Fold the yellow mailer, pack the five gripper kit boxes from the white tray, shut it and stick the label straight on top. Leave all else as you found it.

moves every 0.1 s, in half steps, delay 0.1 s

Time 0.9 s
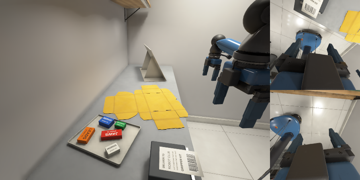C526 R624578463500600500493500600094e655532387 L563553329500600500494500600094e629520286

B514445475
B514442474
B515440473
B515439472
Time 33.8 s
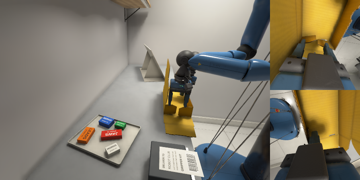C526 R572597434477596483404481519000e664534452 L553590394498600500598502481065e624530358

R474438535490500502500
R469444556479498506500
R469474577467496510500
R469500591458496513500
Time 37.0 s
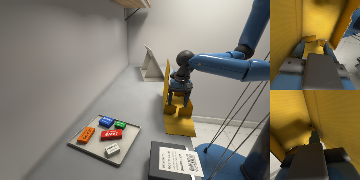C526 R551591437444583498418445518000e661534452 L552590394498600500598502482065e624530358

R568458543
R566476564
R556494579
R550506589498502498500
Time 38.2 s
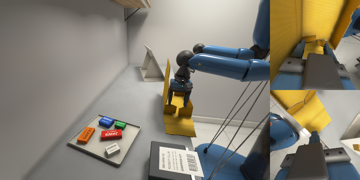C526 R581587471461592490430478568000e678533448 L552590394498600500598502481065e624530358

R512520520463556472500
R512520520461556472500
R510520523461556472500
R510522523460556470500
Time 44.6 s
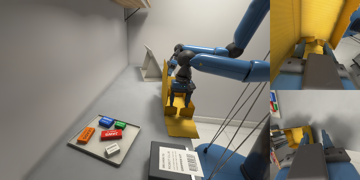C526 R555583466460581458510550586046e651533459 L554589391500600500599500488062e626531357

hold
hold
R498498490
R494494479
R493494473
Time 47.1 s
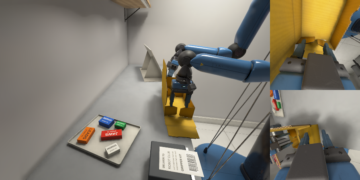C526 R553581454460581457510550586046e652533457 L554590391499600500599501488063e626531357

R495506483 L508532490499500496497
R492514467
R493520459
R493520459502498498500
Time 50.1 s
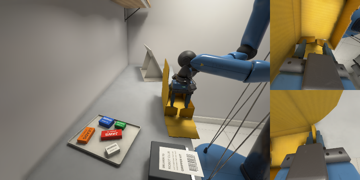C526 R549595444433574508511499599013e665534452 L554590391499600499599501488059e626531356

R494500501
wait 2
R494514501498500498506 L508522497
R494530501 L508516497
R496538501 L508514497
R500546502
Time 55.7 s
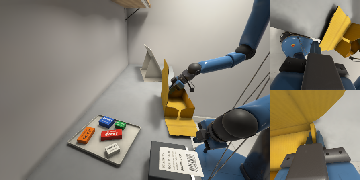C526 R549601444434575508511500599013e662534452 L563606353490584553490446584000e641534344

L459446521502494510527
L447452521500492512500
L441458522500492514532
L442462526499496516500
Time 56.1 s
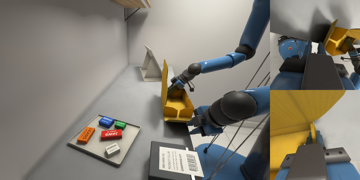C526 R549601444435575508512499599013e662534452 L555594357481583553491445583030e642534345

L444464530497500517508
L452464539493510519500
L464464547491518520500
L482470558492512514500
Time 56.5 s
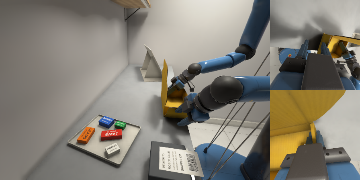C526 R549601444435575508512499599013e662534452 L545585365472581551502447585045e640534345

L495480564497504507500
L500490557
L500498545
L499502527
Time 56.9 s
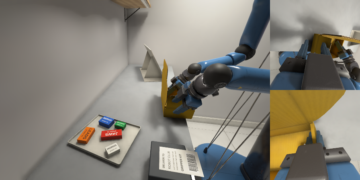C526 R549601444435575508512499599013e662534452 L544581378470581550508450586045e641534347

hold
hold
hold
L498508514500502498500
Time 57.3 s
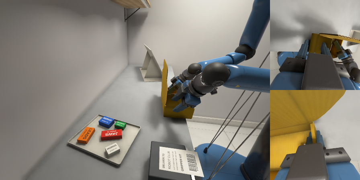C526 R549601444435575508512499599013e662534452 L544581379470581550508450586045e641534347

L499514531
L501520538500502500500
L501522540500502500500
L501526540
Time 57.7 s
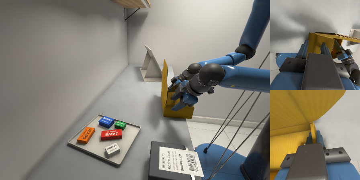C526 R549601444435575508512499599013e662534452 L545584387471581551509450586045e641534347

L501528538496502499500
L501528530482502501500
L501530518466500502500
L498534511458500503500
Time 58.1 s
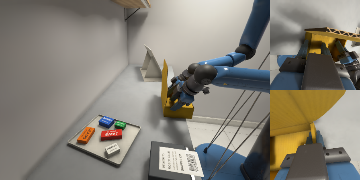C526 R549601444435575508512499599013e662534452 L546589393471585543510458590046e640534348

L497538507454500506497
L494538501455500510500
L491534493462500517486
L487526486479498530500
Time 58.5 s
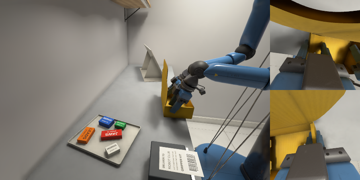C526 R549601444435575508512499599013e662534452 L546595393464592513511491599046e638533351

L486518480493498542478
L489514484501500542500
L490514492502500536490
L491514493500498520490
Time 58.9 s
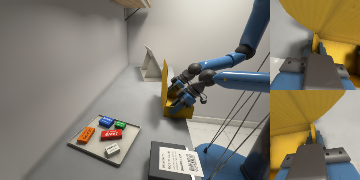C526 R549601444435575508512499599013e662534452 L544597391438578509512498599024e646534347

L493516493497498507490
L493510493496498501490
L493504495496496499491
L493496497494496499491
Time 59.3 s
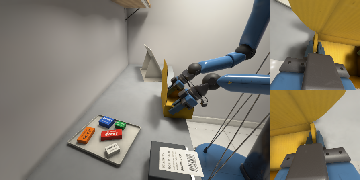C526 R549601444435575508512499599013e662534452 L544597390433574511513497599016e649534345

L494490499494498499492
L494492499496498499493
L494496499496498499493
L494498501500500500493
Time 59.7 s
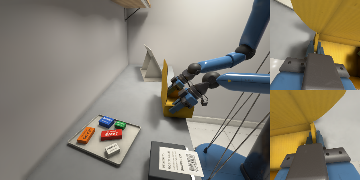C526 R549601444434575507512501599013e662534452 L543596390434574508512500599013e649534345

L494498503502500500500
hold
R502524502503500504506 L494500503502500500506
R502520502 L494512503
R500516500 L494526501
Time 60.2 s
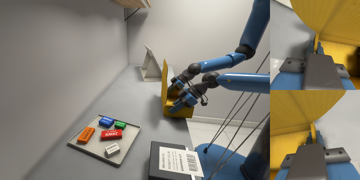C526 R549601444434575507512501599013e662534452 L543596390433574508512500599013e649534345

L496534501
L496548501
L498552500499498496506
L498548500
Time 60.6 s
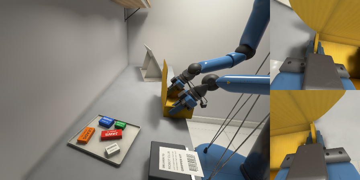C526 R549601444435575508512499599014e662534452 L543599390433573508512500599014e648534346

R500516500 L498538500
hold
hold
L496532501
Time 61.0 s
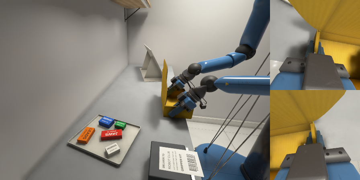C526 R549601444435575508512499599014e662534452 L543601390435575508512500599014e647534346

L496522501
L496512501
hold
L496510503
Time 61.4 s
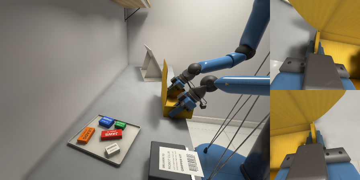C526 R549601444435575508512499599014e662534452 L543601390435575508512500599013e647534346

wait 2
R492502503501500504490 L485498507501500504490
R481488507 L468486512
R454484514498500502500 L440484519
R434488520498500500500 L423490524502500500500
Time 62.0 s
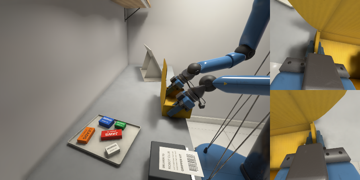C526 R547599445434574509513499599014e662534452 L540599391434574509513500599014e646534347

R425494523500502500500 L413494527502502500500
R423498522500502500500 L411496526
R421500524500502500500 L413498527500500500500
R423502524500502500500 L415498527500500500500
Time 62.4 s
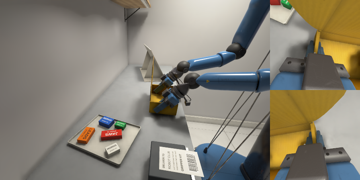C526 R530598450434574511515499599013e646532451 L523598396434574511515500599013e630532355

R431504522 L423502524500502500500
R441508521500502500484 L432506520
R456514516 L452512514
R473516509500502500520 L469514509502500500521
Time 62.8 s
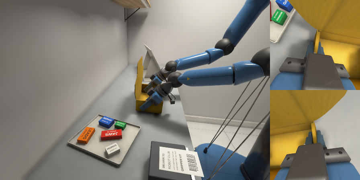C526 R515599456434574512517499599015e628526451 L506599402434574511517500599013e612525363

R488514502 L485510505
hold
hold
hold
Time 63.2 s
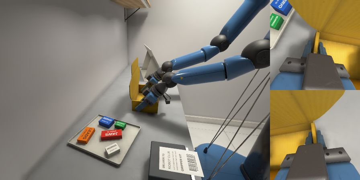C526 R511600456435575512518499598032e621522451 L502600403435575512517499598034e605521366

R498508502
R500504502 L500504498
R504488501 L504488497
R511464502 L509466494
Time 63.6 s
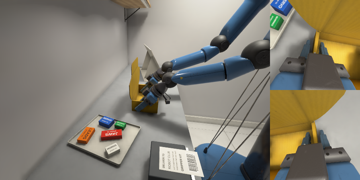C526 R511600456434574512518499598035e623523451 L502600403435575512517499599034e607523365

R523432504 L516434487500500500500
R542416511 L523412478498500498505
R561424526 L523412457499500494500
R574440540 L519422436498500488510
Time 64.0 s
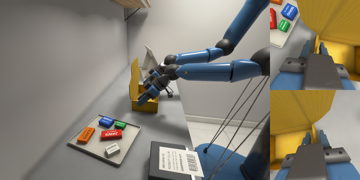C526 R516587458434574512517500598035e633528452 L504587401435575512517500599034e614527361

R577452547 L513430425498500486500
R578454549 L511434425498500486509
R578454549 L511434425498500486500
R580452551 L513430423498500486505
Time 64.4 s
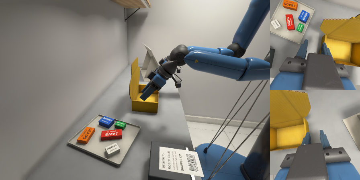C526 R533575467434574512517500598035e652533454 L508571386442581511517499598049e618529355

R582452551 L515430422498500486500
R582452549 L515430422498500486504
R580452549500502498500 L513430425495500485500
R575456548 L512434427496500487500
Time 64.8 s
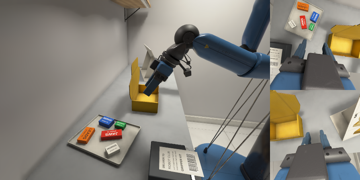C526 R551564478434574512517500598035e666534452 L511555369451586510518499598058e616528351

R559466538 L508448442498500488500
R541476525 L507464458498500490500
R521488515500500500500 L504480477
L501494494500500498503
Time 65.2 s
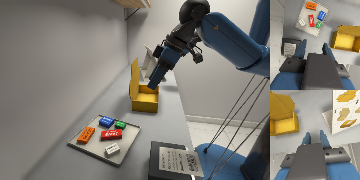C526 R564556486434574512518500598035e674534449 L513544356458590508518499598058e609526348

R500500502
R500500500
hold
hold
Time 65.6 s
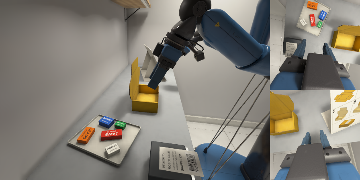C526 R565555486434574512518500598035e674534449 L513543355459591508518499598061e609526348

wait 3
R505500503 L504498499
hold
R502498502
hold
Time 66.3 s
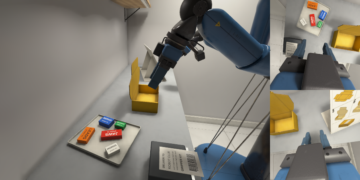C526 R566556487434574512518500598035e675534449 L514543355459591508518499598061e609526348

hold
hold
B502502500
B508506500
R500500498 B516512500
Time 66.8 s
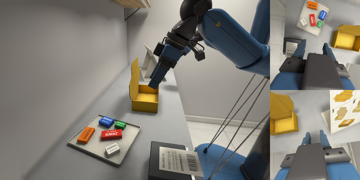C526 R565555487434574512518500598035e674534449 L514543355459591508518500598061e609526347

B523517501
B528520501
B531521501
B530521500
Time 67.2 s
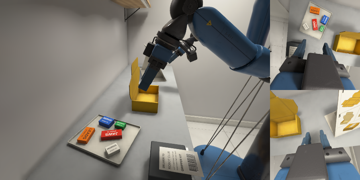C526 R555555481434574512518500598035e664534443 L504542350459591508518500598061e599526342

B527520500
B522516500
B516511501
B507505500
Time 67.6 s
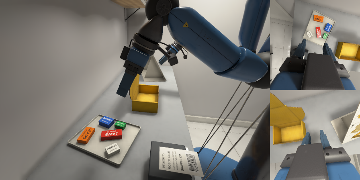C526 R541556475434575512518500598035e650534437 L489543343459591508517499598061e585526336

L505496503
hold
hold
hold
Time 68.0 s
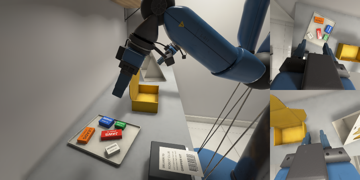C526 R539555474434574512518500598035e649534436 L488543342459591508517499598061e583526335

hold
hold
R500504500 L500506500
R502516502e500518500 L502516502e500518500
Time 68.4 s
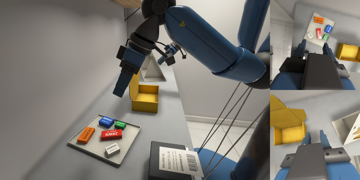C526 R539555474434574512518500598035e649534436 L488543342459591508517499598061e583526335

R502532502e500536500 L502528502e498534500
R500544500e500542500 L502542500e500542500
R498550498e504540499 L498552500e504542499
R500548498e502540500 L498550498e504542499
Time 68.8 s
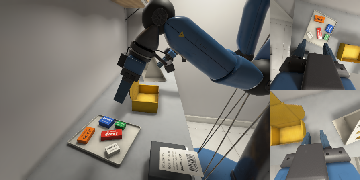C526 R540562474434574512518500598035e649540436 L488549342459591508518500598061e583532335

R500542500e502540500 L500542498e502540500
R502538500e500540500 L502538500e500540500
R502538500e500540500 L502538502e500540500
R500538500e500540500 L502538502e500540500
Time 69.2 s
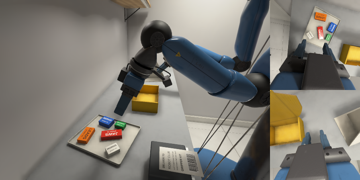C526 R539572474434574512518500598035e649548436 L488560342459591508517499598061e584541335

R500538500e498540500 L500538500e500540500
R500536500e498540500 L500536500e498540500
R500530500e496540501 L500528500e496538501
R500516500e496528501 L500514500e494526501
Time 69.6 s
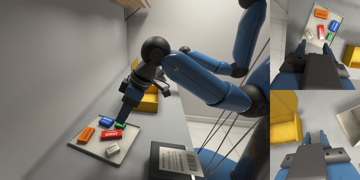C526 R539582474434574512518500598035e649560436 L488569342459591508517499598061e584552335

hold
hold
hold
hold
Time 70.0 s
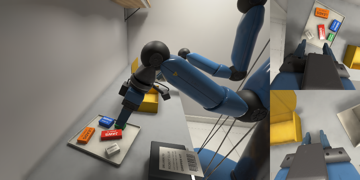C526 R539583474434574512518500598035e649561436 L488570342459591508517499598061e583553335

L498502500500500500503
L483508505
L462516513500500500510
L439526523500502500500
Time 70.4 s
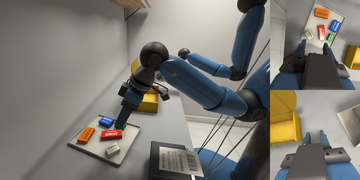C526 R539583474434574512518500598035e649561436 L486571343459591508517499598064e582553335

L420534528500502500508
L412536529500502502500
L410536532500502502507
L410536532
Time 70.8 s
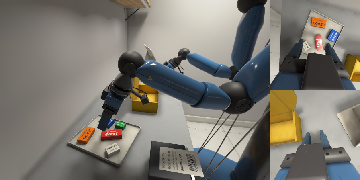C526 R539583474434574512518500598035e649561436 L470578348459591508519499598079e571546338

L414534529498502502503
L433528522
L454518516500502502500
L477508510
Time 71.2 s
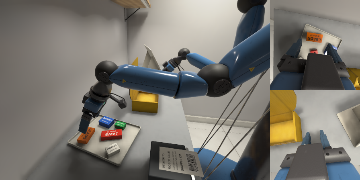C526 R539583474434574512518500598035e649561436 L452586355459591508520500598089e556534341

L492500503
hold
hold
L496516499500498500500
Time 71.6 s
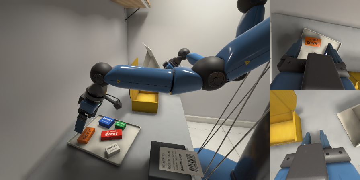C526 R539583474434574512518500598035e649561436 L449587356459591509521500598089e552530342

L490534500500496500500
L488546502500496500500
L490552502500496500500
L496546501
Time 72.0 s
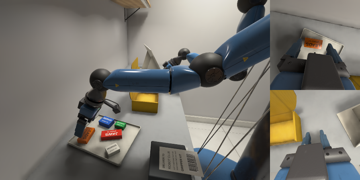C526 R539583474434574512518500598035e649561436 L447593356458591508519500598089e550527342

L500534500
L500518500
hold
hold
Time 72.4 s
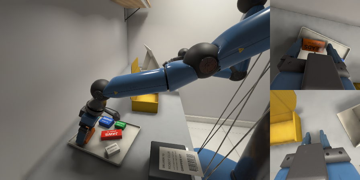C526 R539583474434574512518500598035e649561436 L446601356458591508518500598089e545521343

L502500500500500500460
L502500500500500500460
L500500500500500500460
L500500500500500500460
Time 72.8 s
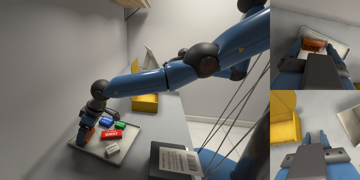C526 R539583474434574512518500598035e649561436 L446601356458591508518500598086e546521343

L500500500500500500460
L500500500500500500490
L500498500500500500490
L500484500500500500490
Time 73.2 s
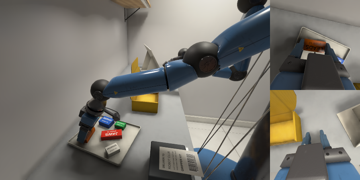C526 R539583474434574512518500598035e649561436 L446601356458591508518500598072e545520343

L500468500
L502450500
L502436500
L500444500
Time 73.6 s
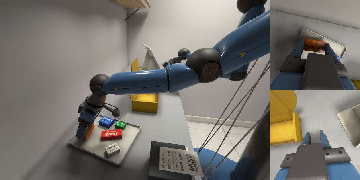C526 R539583474434574512518500598035e649561436 L446595356458591508518500598072e549525342

L500462500
L500480500
hold
hold
